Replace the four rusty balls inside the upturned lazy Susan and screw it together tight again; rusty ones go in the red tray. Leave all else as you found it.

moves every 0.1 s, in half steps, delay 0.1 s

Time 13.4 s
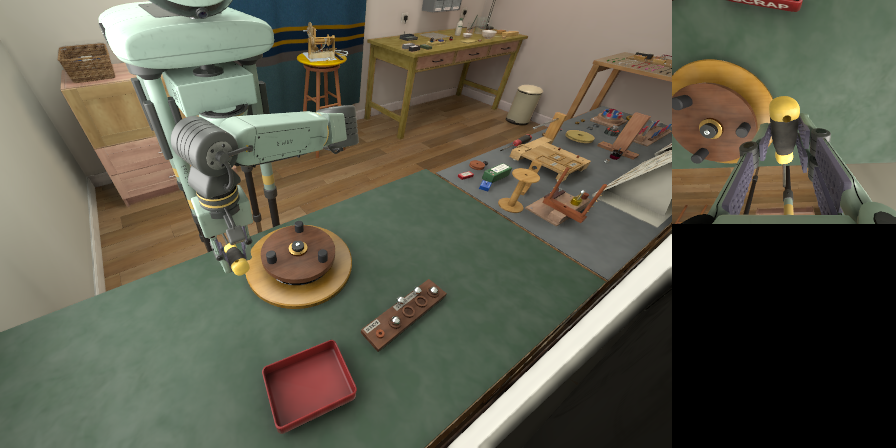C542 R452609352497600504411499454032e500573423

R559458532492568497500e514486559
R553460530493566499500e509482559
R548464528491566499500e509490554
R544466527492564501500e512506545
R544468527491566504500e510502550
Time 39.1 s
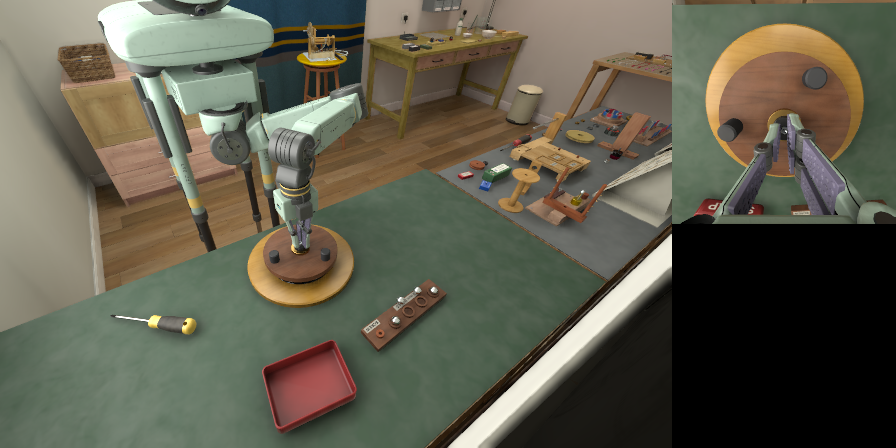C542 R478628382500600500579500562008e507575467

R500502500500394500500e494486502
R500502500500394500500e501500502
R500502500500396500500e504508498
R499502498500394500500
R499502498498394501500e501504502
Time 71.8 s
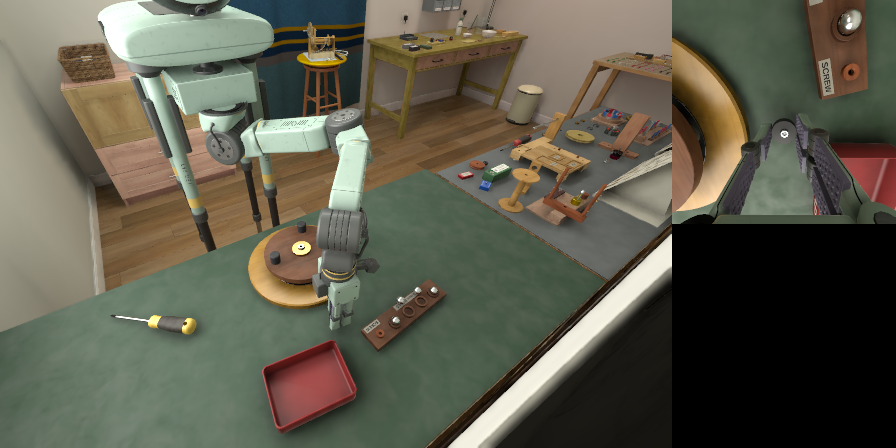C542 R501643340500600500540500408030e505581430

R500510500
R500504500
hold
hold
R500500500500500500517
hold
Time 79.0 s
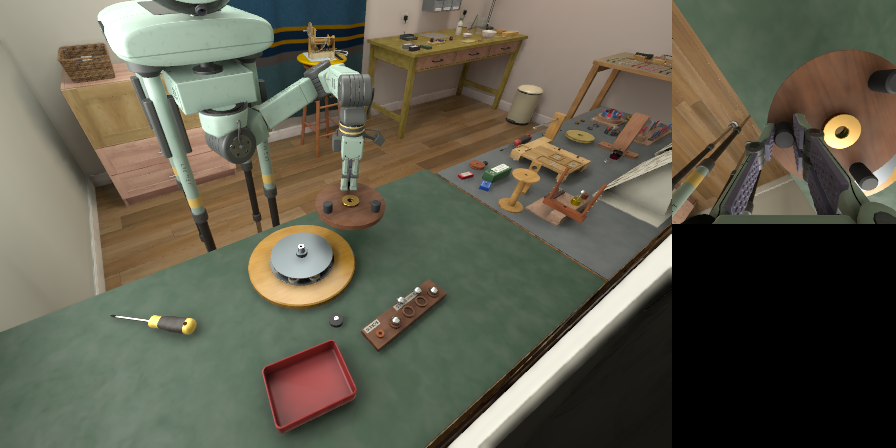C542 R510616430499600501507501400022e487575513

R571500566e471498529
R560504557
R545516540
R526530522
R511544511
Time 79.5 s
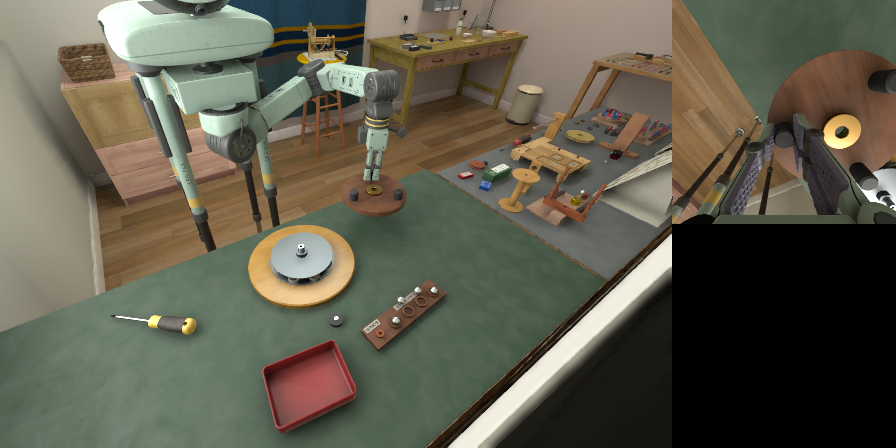C542 R526619445499600501507501400022e481576520

R503558503
R499562498
R498558496
R499550498
R500538500
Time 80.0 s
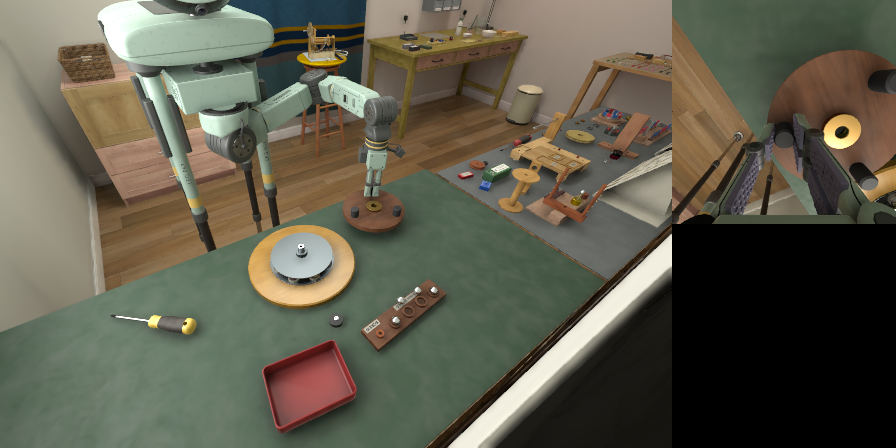C542 R527636446500600501507501400022e481583522

R498528501
R497518499
R499508498
hold
R501498502
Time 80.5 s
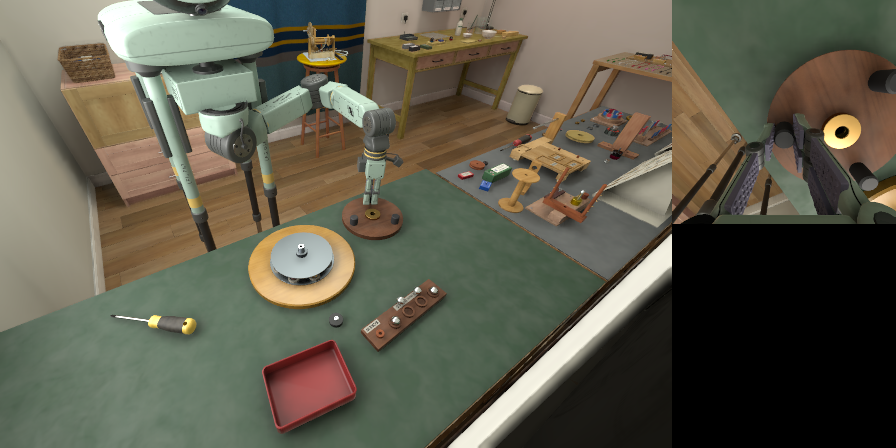C542 R527642446500600500507500400022e481587523

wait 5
R498498501
hold
hold
hold
R501500502500500500525
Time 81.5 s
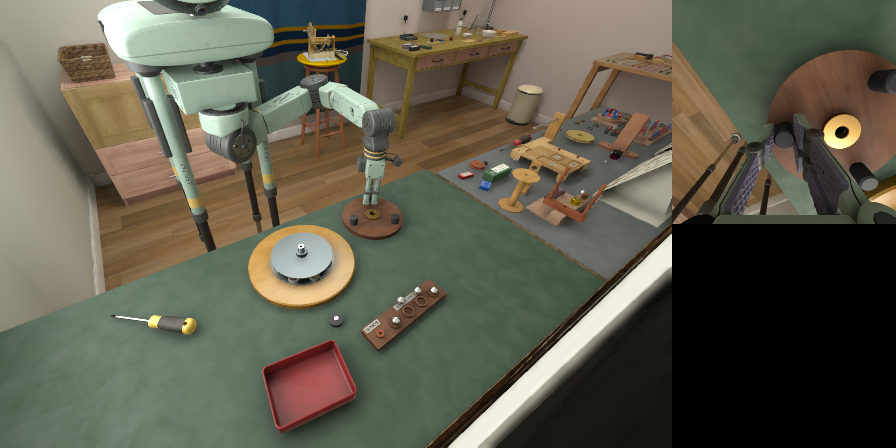C542 R527642446500600500507500400022e481588523

hold
hold
hold
hold
hold
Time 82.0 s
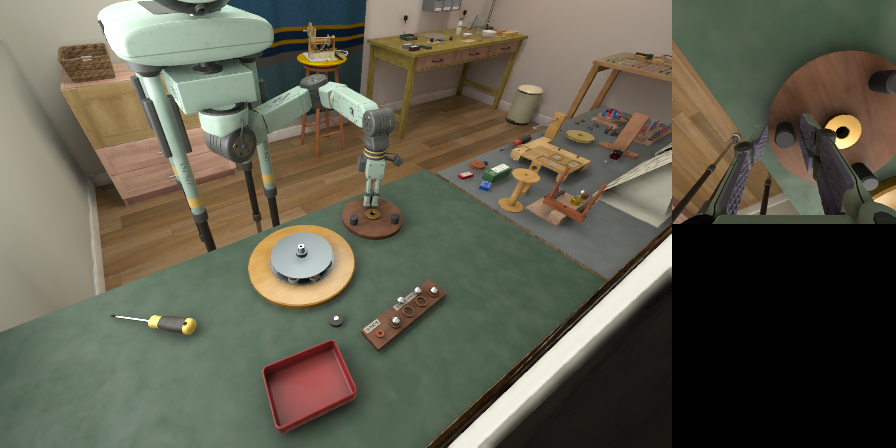C542 R527642446500600500507500400041e481588523

R499492498
R499476498
R500456500500502500500
R497440499500508500500
R492438492500512500500
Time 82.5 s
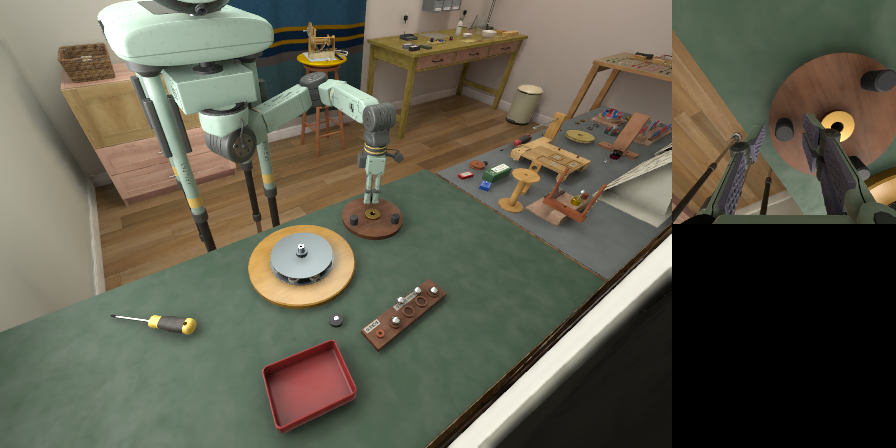C542 R527637446500600500507500400048e481585523

R485450480500514500500
R473466461500518500500
R457480442500524500500
R446490427500528500500
R438496417500530500500
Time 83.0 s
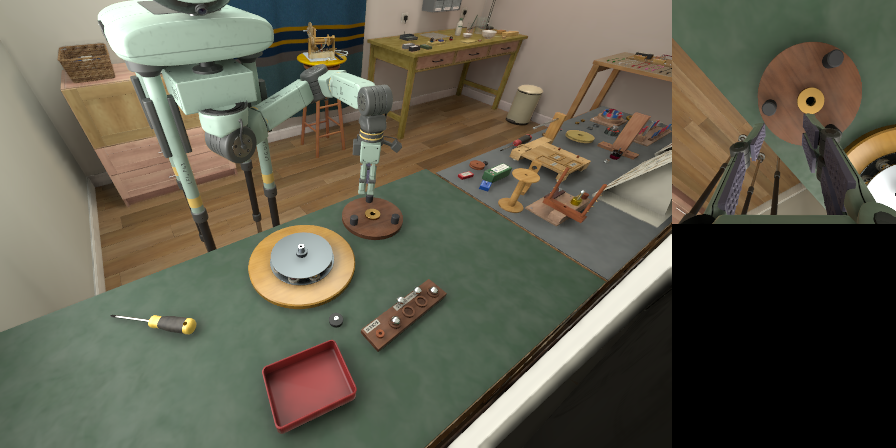C542 R521625438500600500491500400047e483579519

R437498416500530500500e543496448
R434500415501530502500
R434502413499532503500
R436500414498532501500
R436500414498532501500
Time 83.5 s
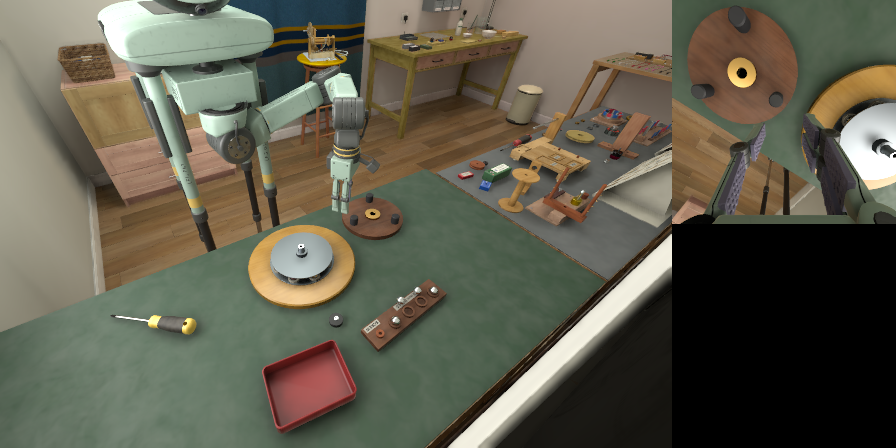C542 R504625415500600501463501407047e495576504

R434500413498532501500
R434500415500530500500
R441500420500528500500
R450500432498524501500
R456502440498522501500
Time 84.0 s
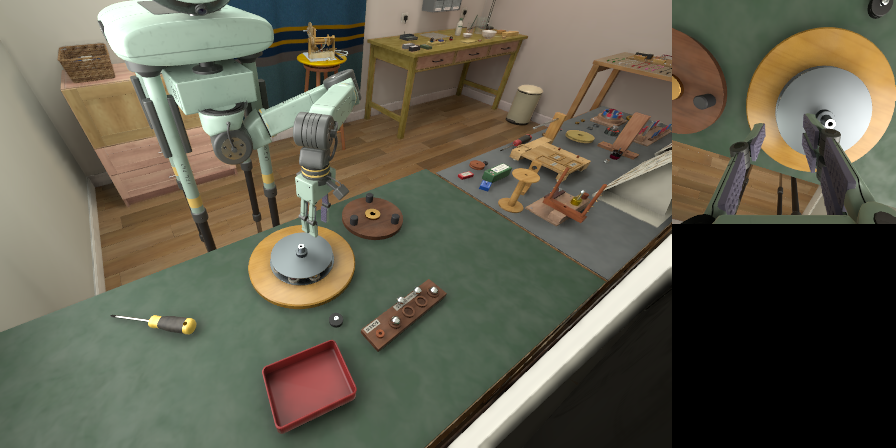C542 R487625393501600501438501421047e504572480

R467504457498514501500
R476504469498508501500
R489504483
R495502493
hold
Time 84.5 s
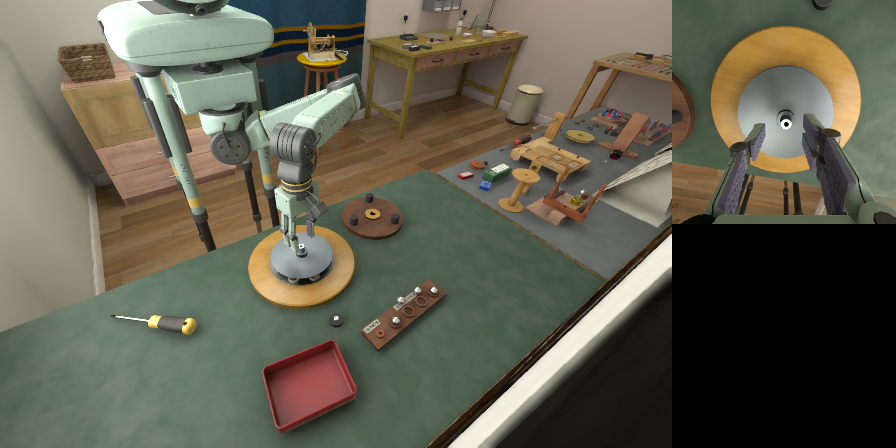C542 R478626382500600500429500429047e506571467

R500500500
hold
hold
R500514500
R502530499
R501538497
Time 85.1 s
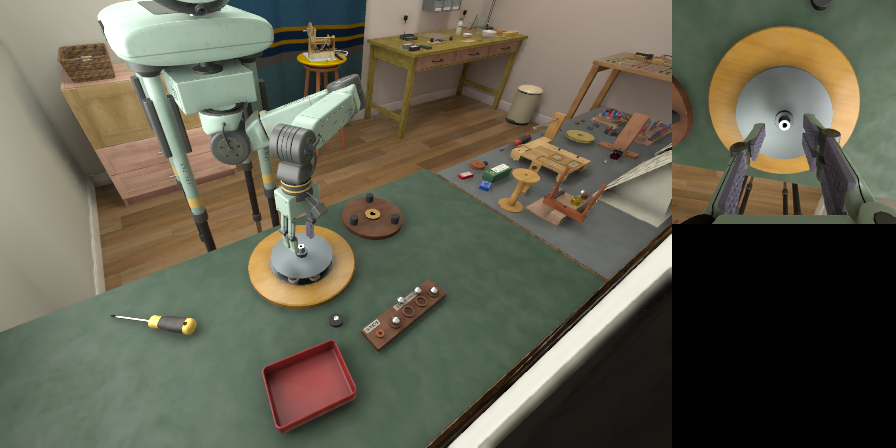C542 R478627381500600500429500429047e506572467

R499538498
R498530501
R501520502
R500510500
R500504500
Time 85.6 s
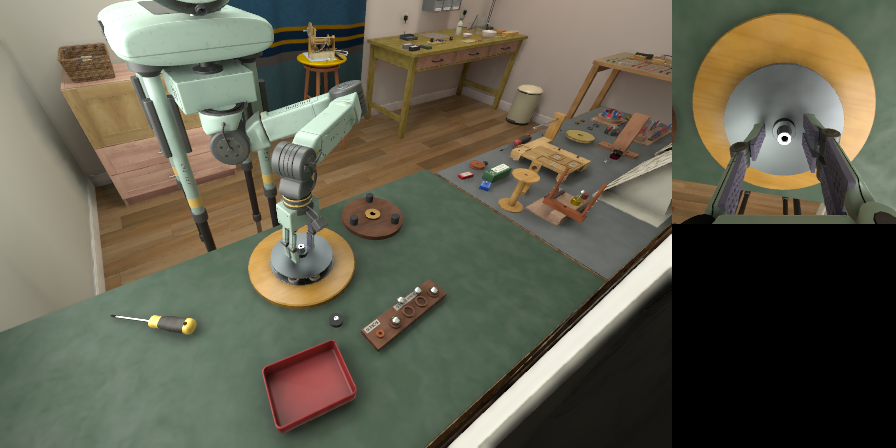C542 R478635381500600500429500429048e507575467

Re501508497
hold
hold
R500498500500500500460
R500500500500500500460
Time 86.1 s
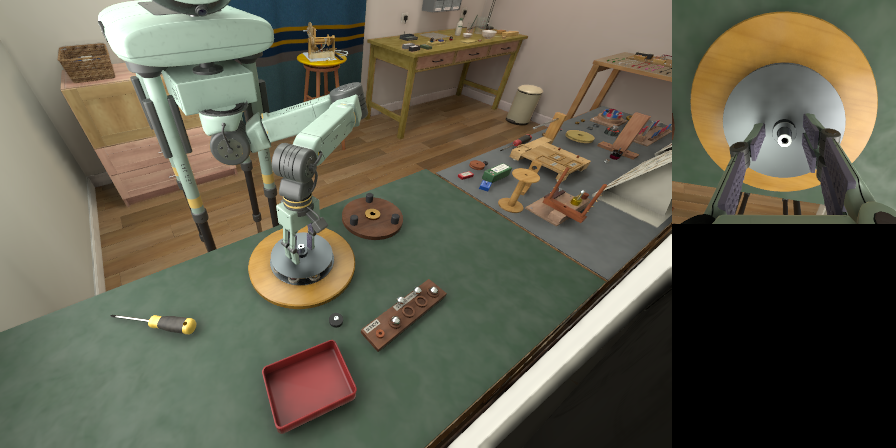C542 R478636381500600500429500429047e508576467

R500500500500500500460
R500500500500500500460
R500500500500500500464
hold
hold
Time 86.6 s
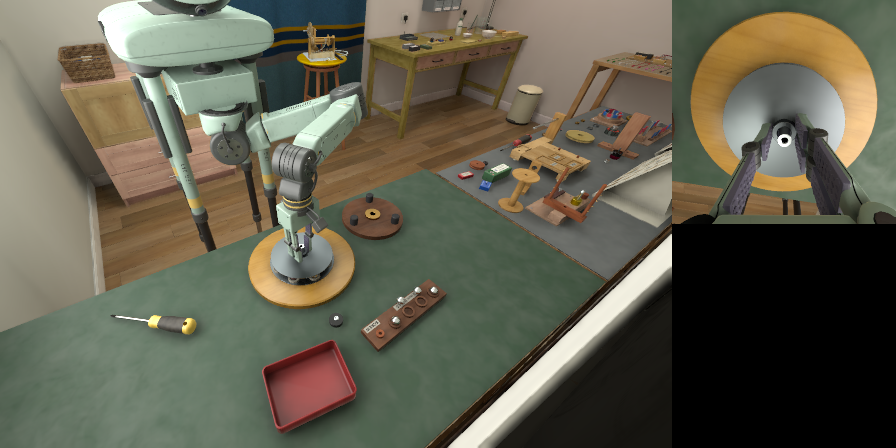C542 R478636381500600500429500429028e508576467

hold
hold
hold
R500498500
R500484500
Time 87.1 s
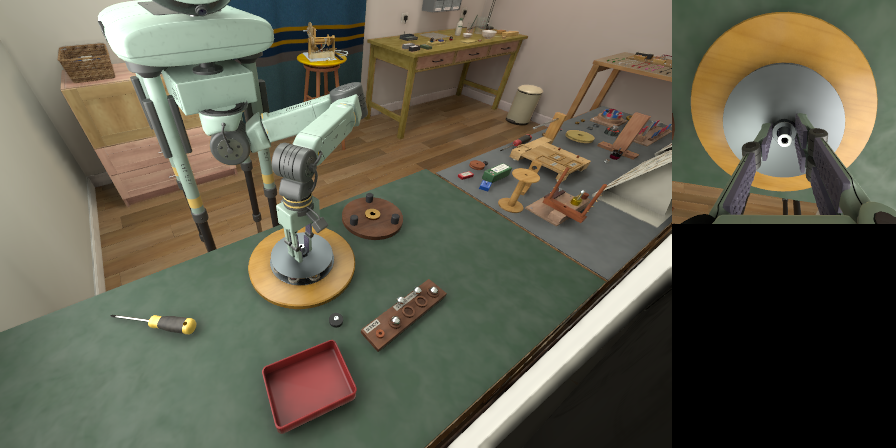C542 R478636381500600500429500429028e508576467

R500466500
R500446500
R503434501
R513440501
R530456500
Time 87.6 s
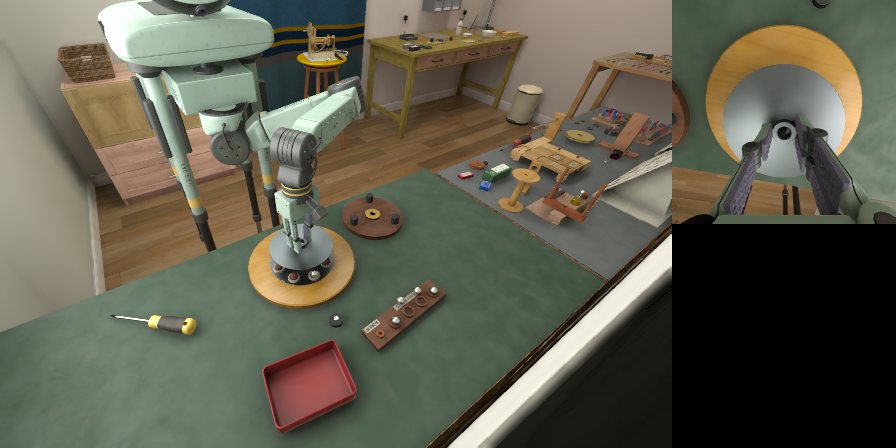C542 R479626381500600500429500429028e506572467

R556476499
R577488498
R593496501
R601498499
R606500500
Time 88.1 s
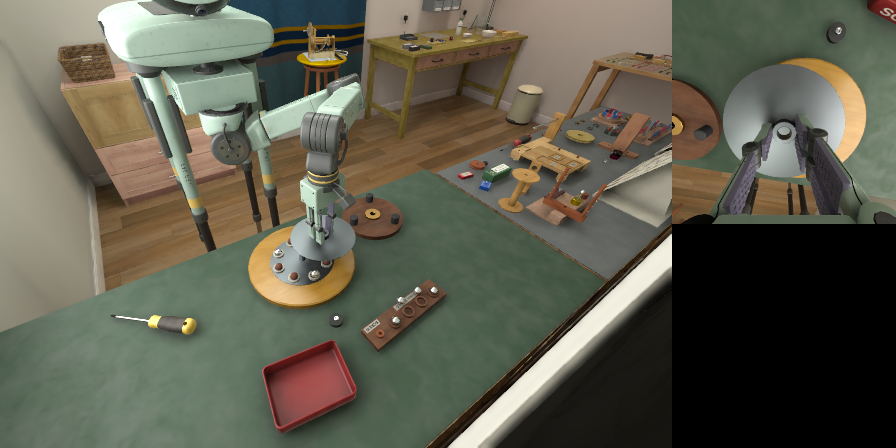C542 R495620381500600500429500429028e506572470

R606500500
R606498500
R604498500
R593504501
R575512499
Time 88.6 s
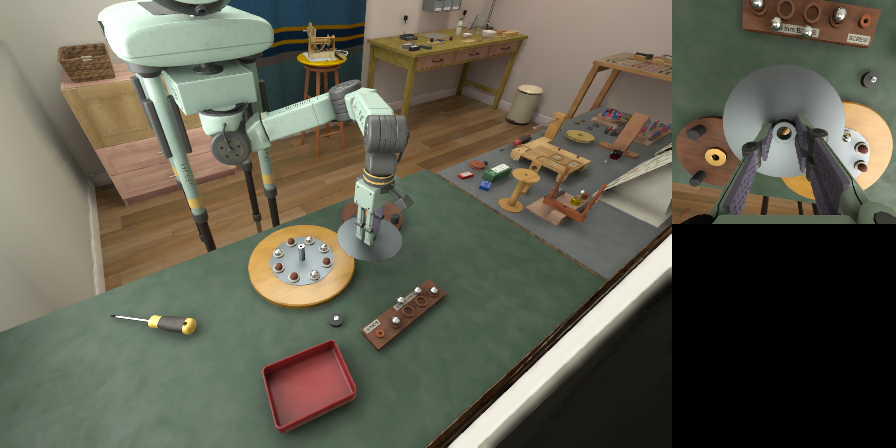C542 R523620381499600500429499429028e507575468

R549524497
R525538498
R508554499
R502564499
R497562499
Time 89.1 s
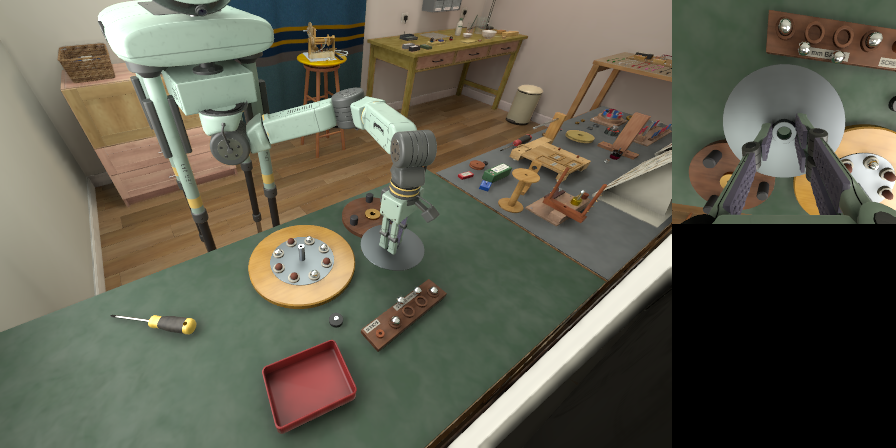C542 R535629381500600500429500429028e509581467

R498556501
R498544501
R500534500
R500524500
R500516500
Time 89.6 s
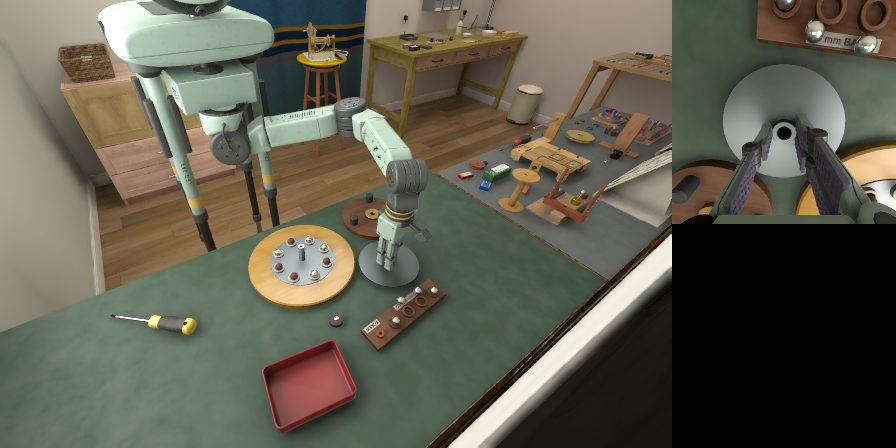C542 R535643381500600500429500429028e510587468

R500506500
R500500500
hold
hold
R500500500500500500510
R500500500500500500506
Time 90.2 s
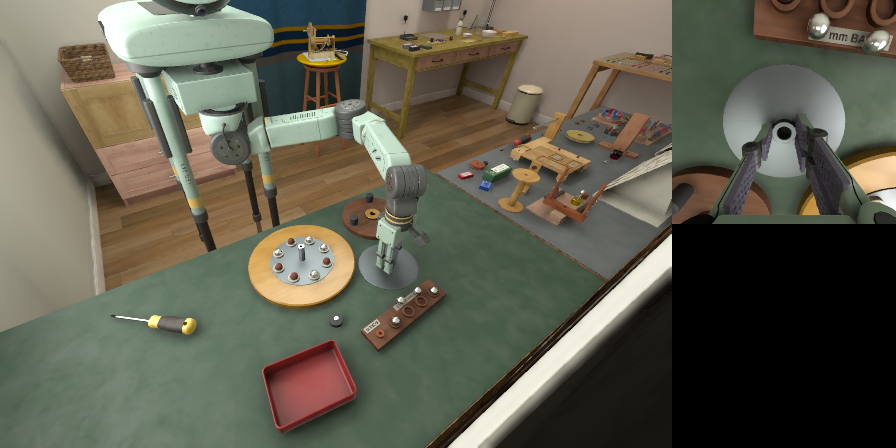C542 R535645381500600500429500429028e510588468

hold
hold
R500492500
R500474500
R496458500500494500500e498486496
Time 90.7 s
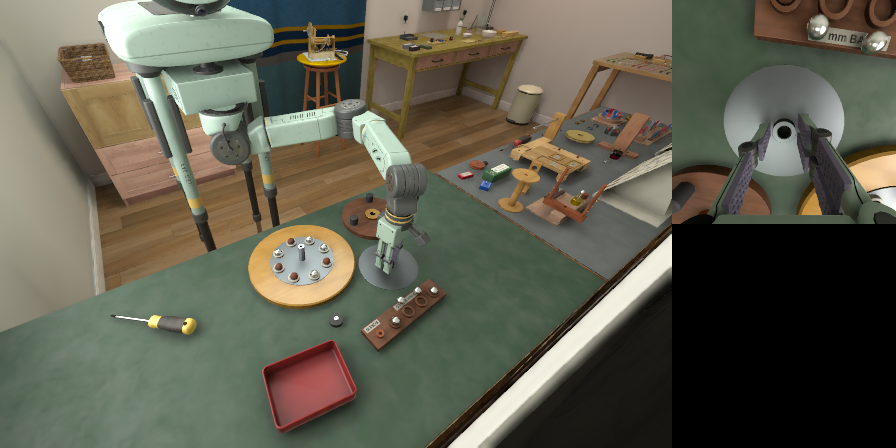C542 R535644381500600500429500429034e510588468

R489450500500482500500
R476452499500470500500
R462466496500460500500
R450480495501454502500
R446490496501452502500
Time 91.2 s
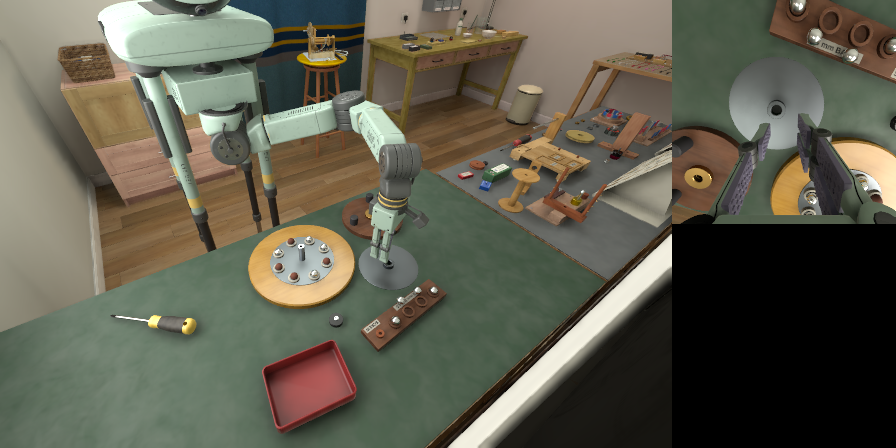C542 R529633380500600500449500414034e509582468

R445496497500452500500
R444498495500452500500
R441500494501452502500
R442500496501452502500
R442500496500452500500
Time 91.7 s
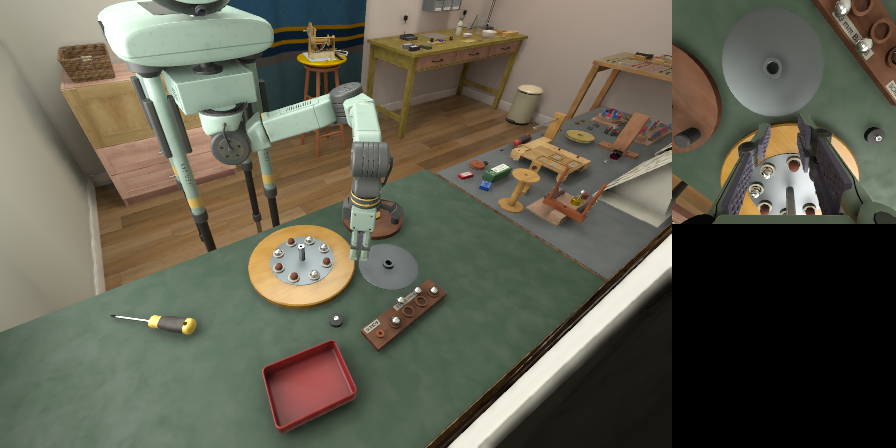C542 R513632379500600500491500400034e508577469

R444500495500452500500
R444502495501452502500
R446502494501454502500
R453502496499464503500
R464504497500480500500e500498496
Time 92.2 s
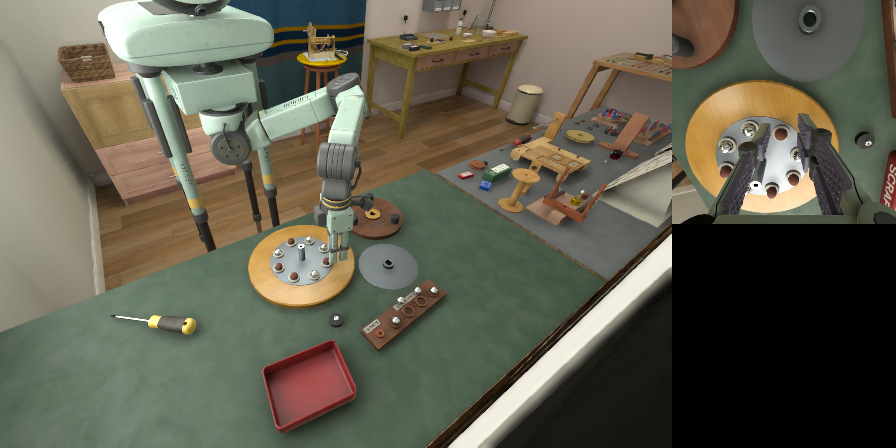C542 R498633378500600500534500406034e506571468

R478504498500492500500e502504495
R490502498
R497500499
hold
hold
hold
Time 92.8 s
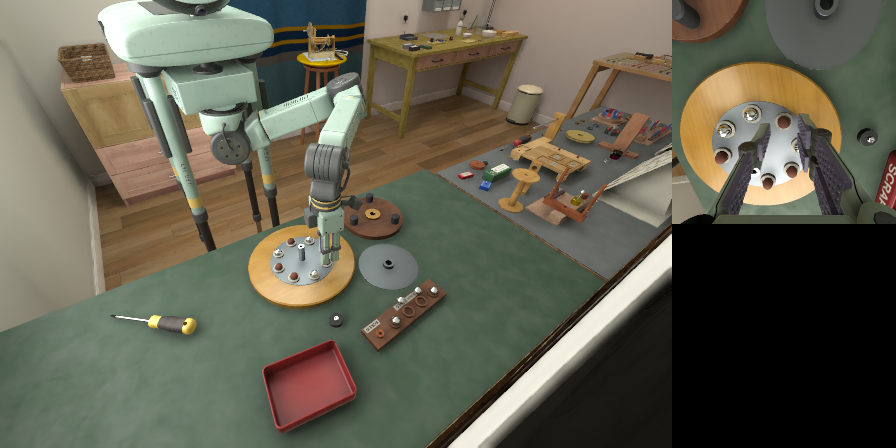C542 R494633378500600500540500408034e506571467

R501510502
R501522502
R500526500
R500524500
R499520503
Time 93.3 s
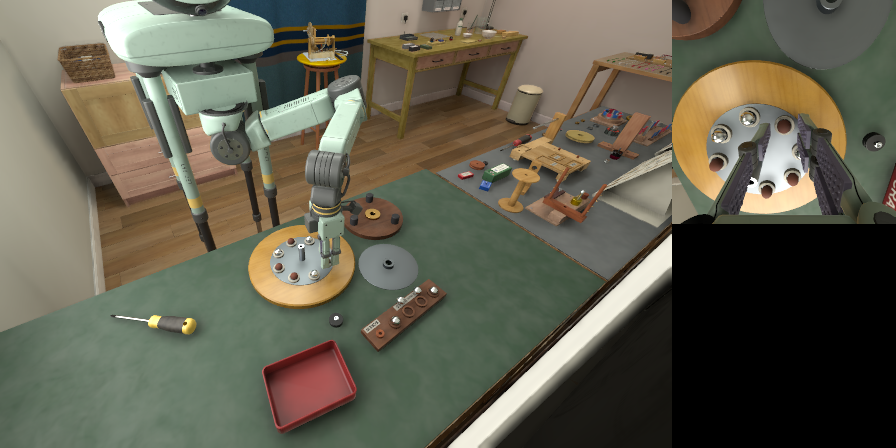C542 R494637378500600500540500408034e506572467

R500514500
hold
R500502500
hold
hold
R500500500500500500475
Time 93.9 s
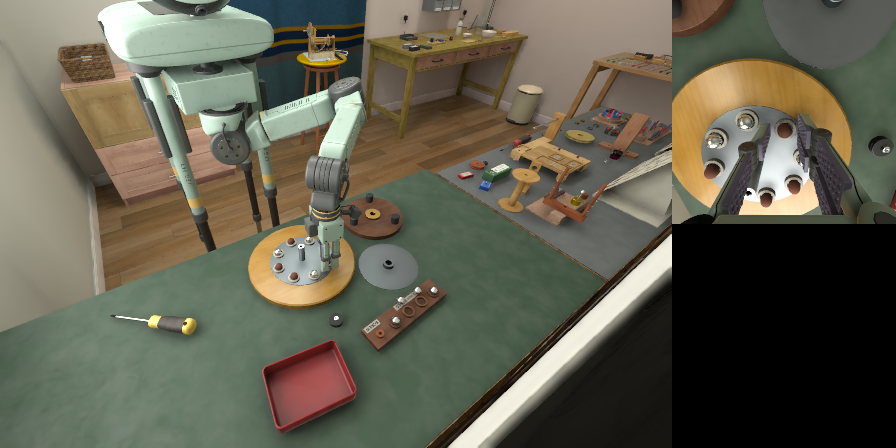C542 R494640378500600500540500408034e507573467

hold
hold
hold
hold
R500502500
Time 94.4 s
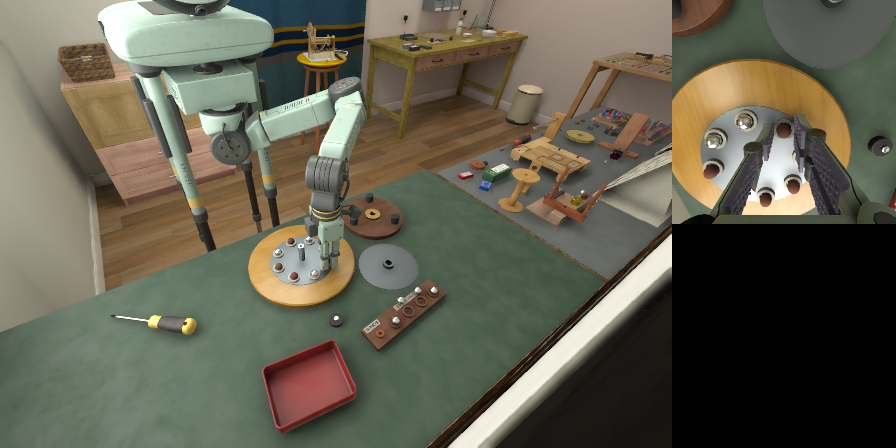C542 R494640378500600500540500408025e507573467

hold
hold
R500500500
R500486500
R499468498
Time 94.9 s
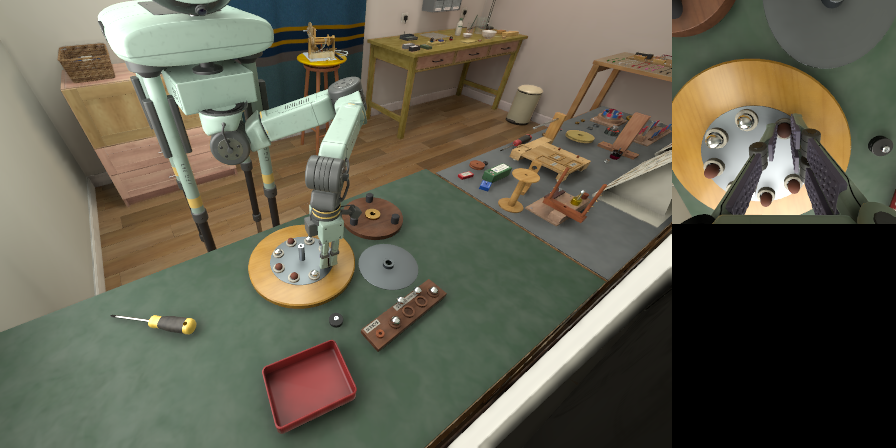C542 R494640378500600500540500408016e507573467

R499454492
R497452482
R493460462e507508458
R489470442e513524436
R485484422
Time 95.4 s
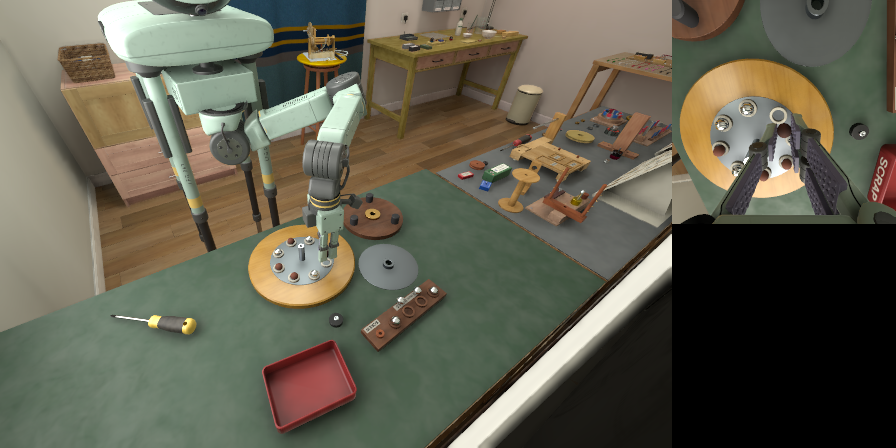C542 R493629374500600500540500408016e506571463

R483492412500500500500
R483498405
R482500404
R481502402
R482500404
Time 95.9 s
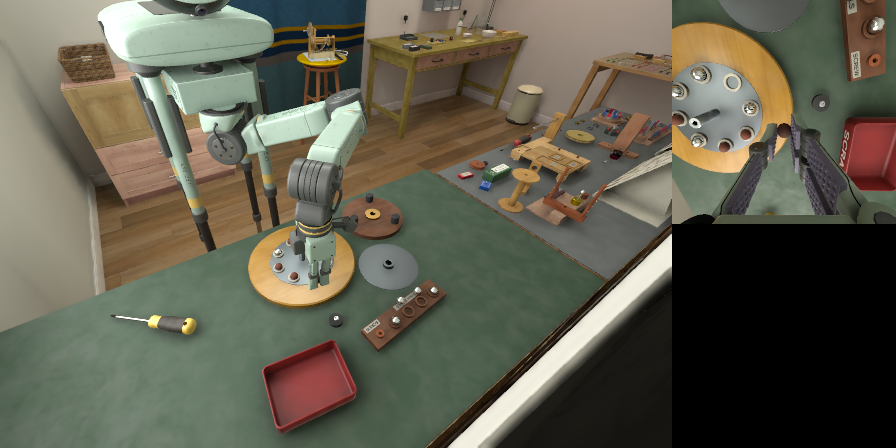C542 R489627350499600501540501408016e505572438

R483500405
R482500404
R481502402
R483502405
R483506407
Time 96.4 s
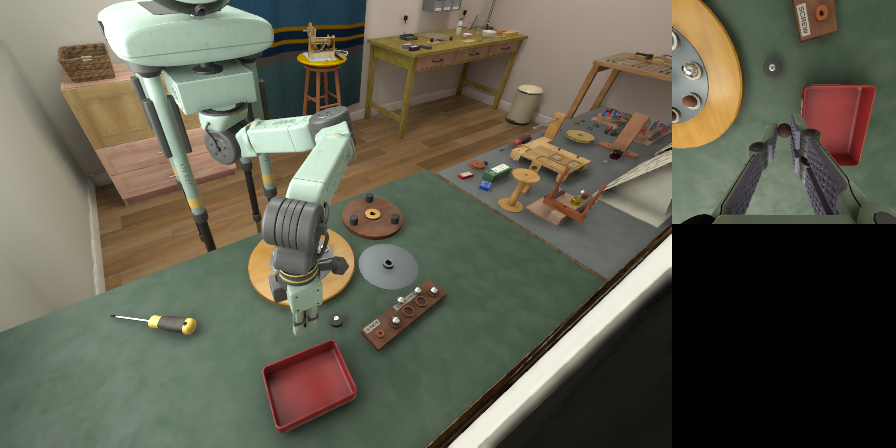C542 R484627324499600501540501408016e496574413

R485512411
R487522427
R491534446
R496544469
R499552487
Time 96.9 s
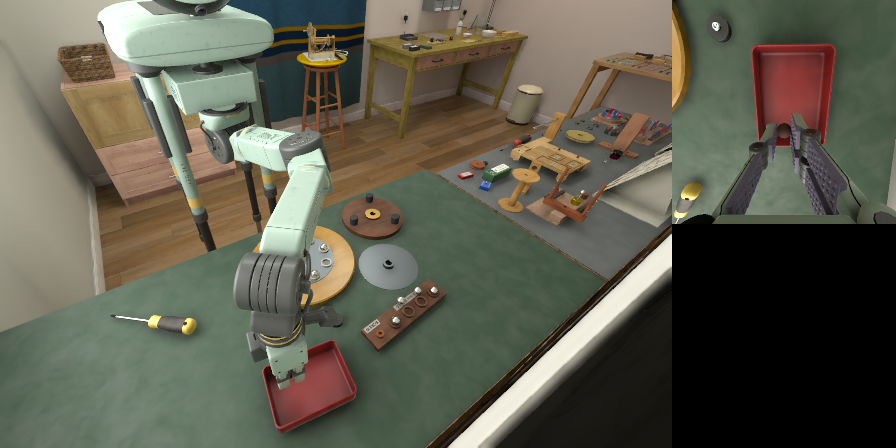C542 R480631303500600501540501408016e482579393

R503548497
R502538499
R500528500
R500520500
hold
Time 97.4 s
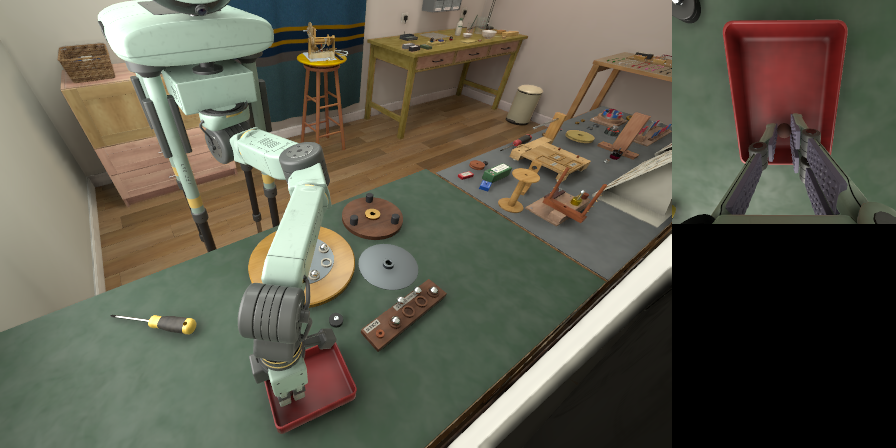C542 R480643302500600500540500408016e482585392

hold
R500502500500500500517
hold
hold
hold
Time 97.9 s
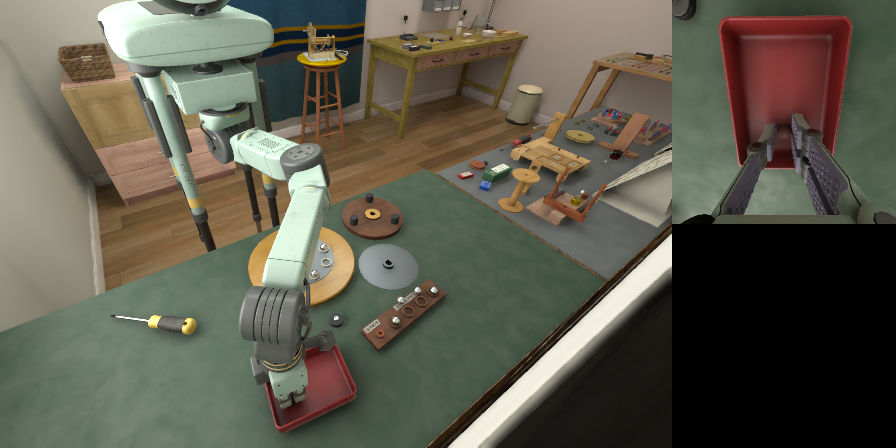C542 R480644302500600500540500408022e482585392

hold
hold
R500498500
R500482500
R500464500
R503450503
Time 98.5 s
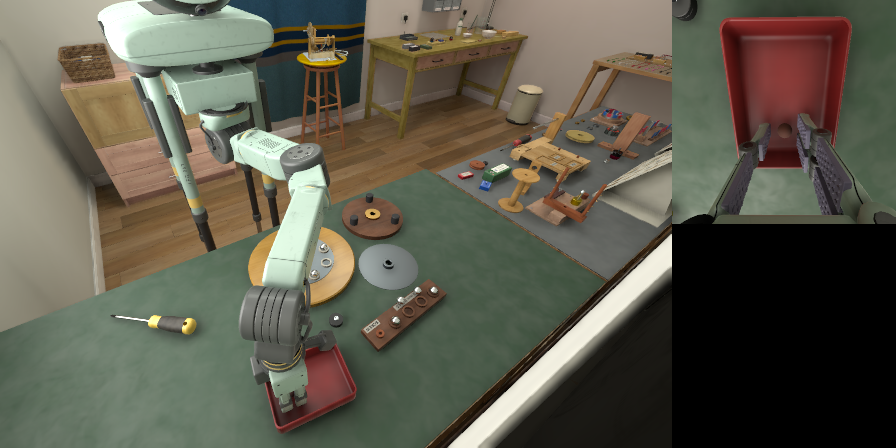C542 R480643302500600500540500408034e482585392

R512448508
R529456518
R545468529
R565484542
R581494555
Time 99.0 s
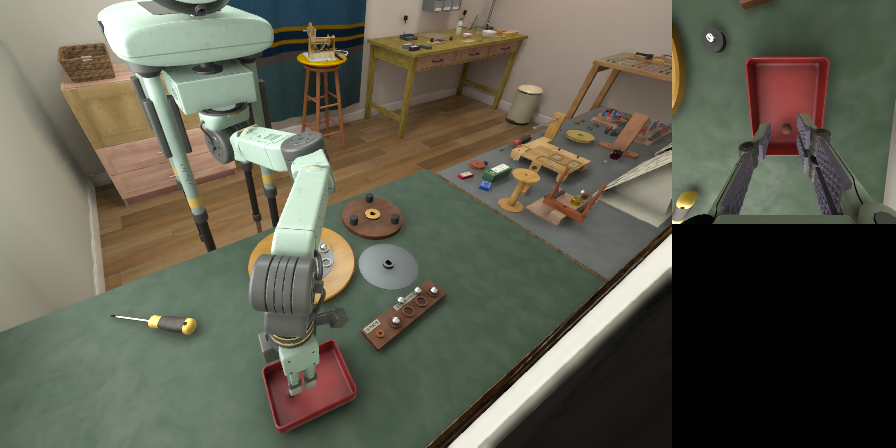C542 R485631305500600500540500408034e484579395

R591498562
R594498565
R592500561
R592502560
R590504560
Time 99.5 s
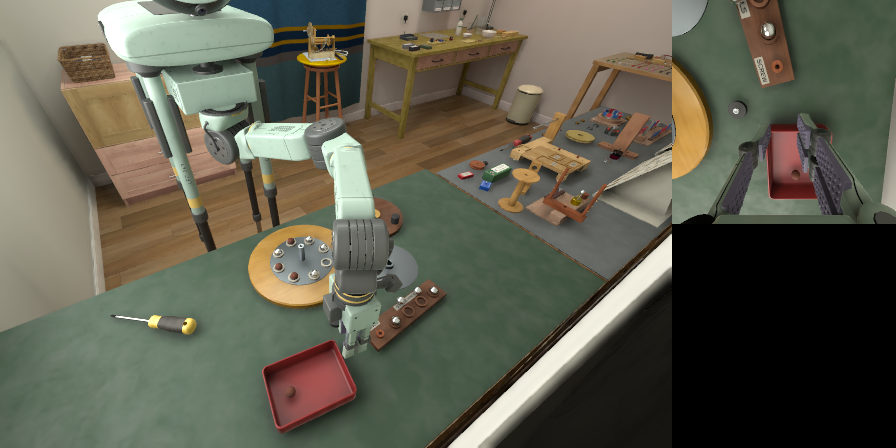C542 R509630321500600500540500408034e496578410

R582506557
R568514545
R553520534
R536520524
R521516515
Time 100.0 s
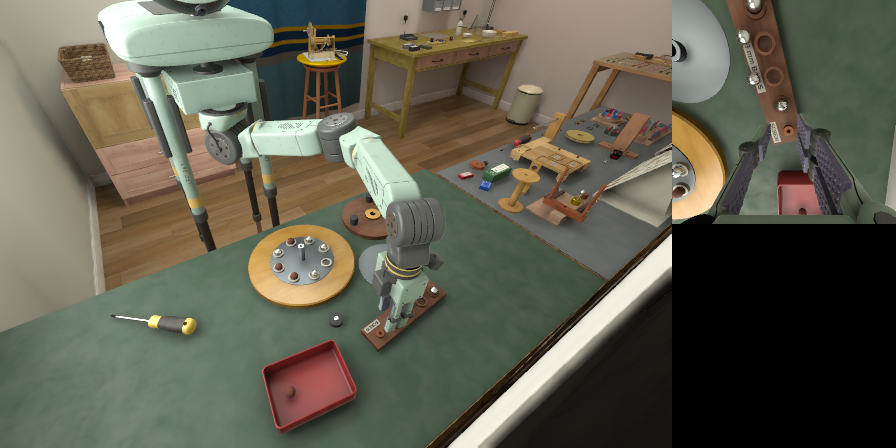C542 R529632335500600500540500408034e501580420

R511510506
R505504502
hold
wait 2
R503510501
R503518503
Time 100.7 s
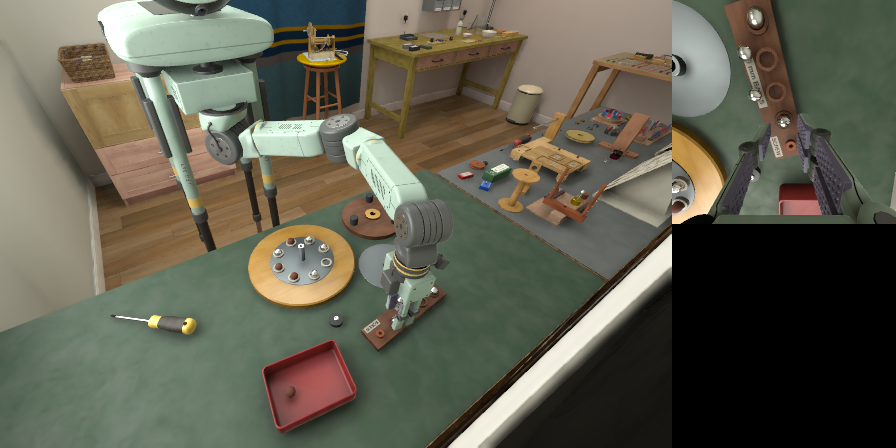C542 R532635337500600500540500408034e502581422

R503524503
R503524501
R501520502
R500512500
R500506500
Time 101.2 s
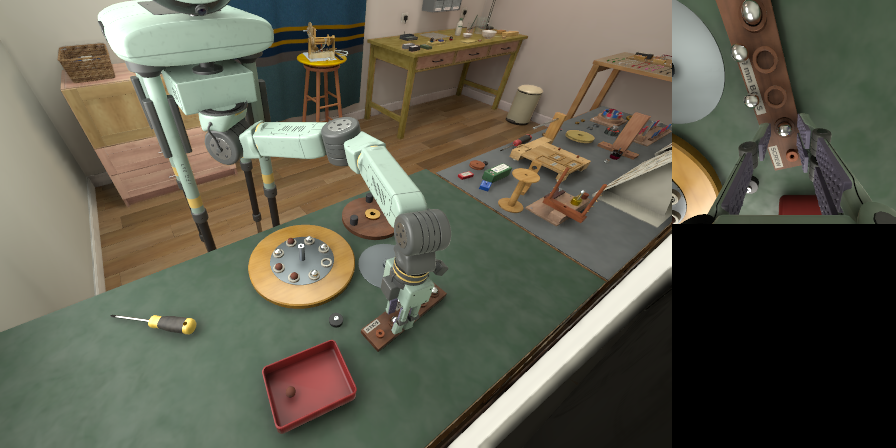C542 R533640337500600500540500408034e503584423

hold
hold
hold
R500498500500500500476
hold
R500500500
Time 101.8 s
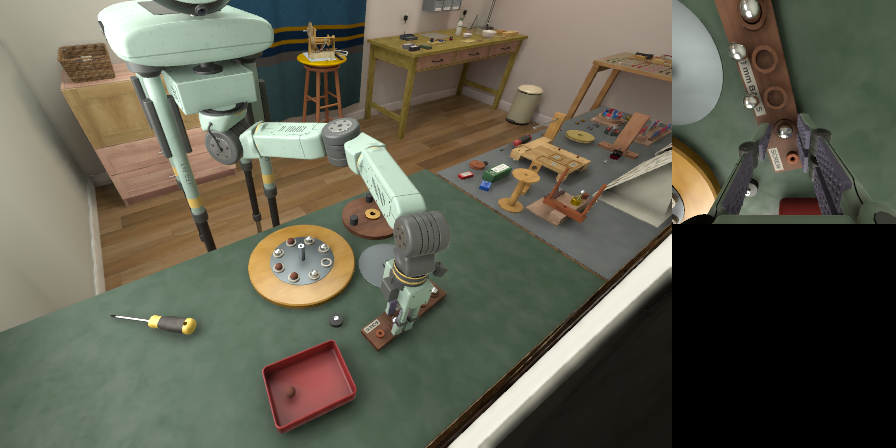C542 R533641337500600500540500408032e503584423

hold
hold
hold
hold
hold
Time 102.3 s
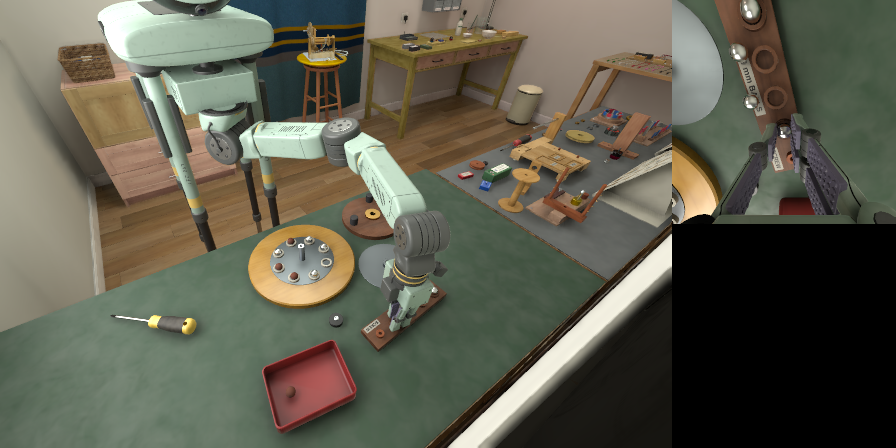C542 R533641337500600500540500408017e503584423

R500492500
R500474500
R497458503
R490448508
R479452522
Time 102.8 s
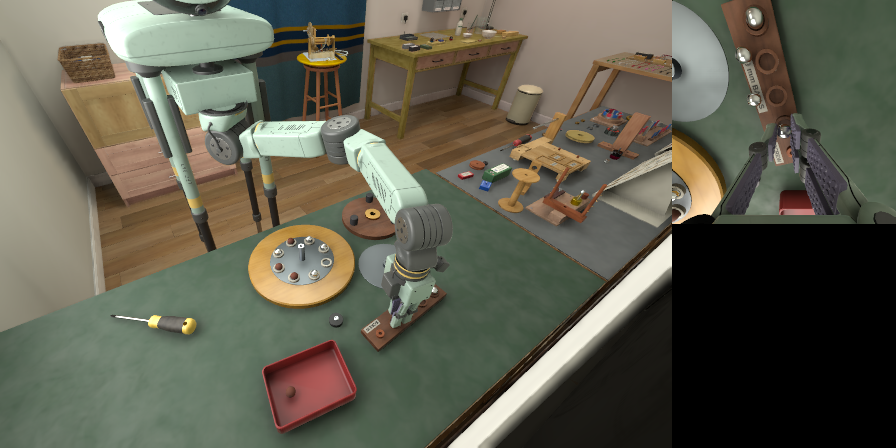C542 R533636338500600500540500408017e503582423

R464462539
R449474554
R438488565
R432496571
R429500575
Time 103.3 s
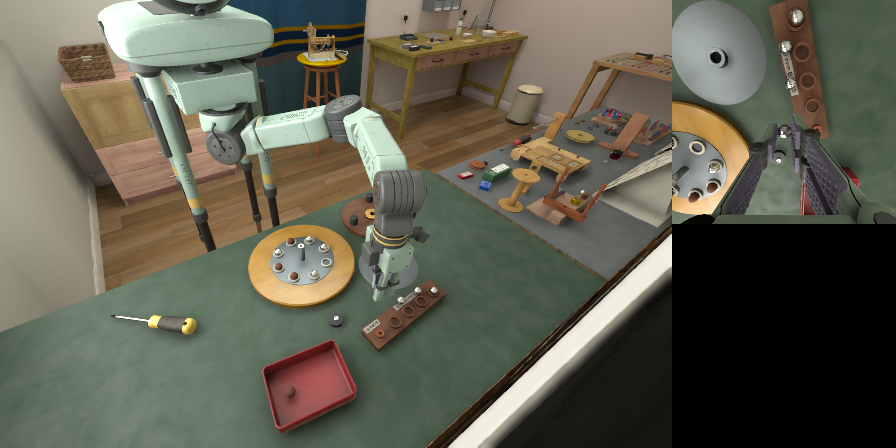C542 R524628347501600500540499408017e506574437

R428500573
R430500572
R431504569
R438510565e503512559
R447520554e510536546
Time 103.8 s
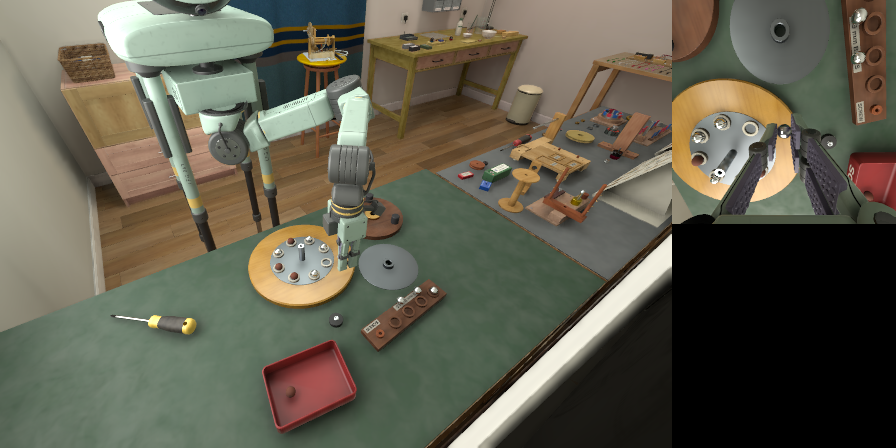C542 R503628368501600500540499408017e506569459

R460532540
R475538523
R487538512
R495534504
R498526501
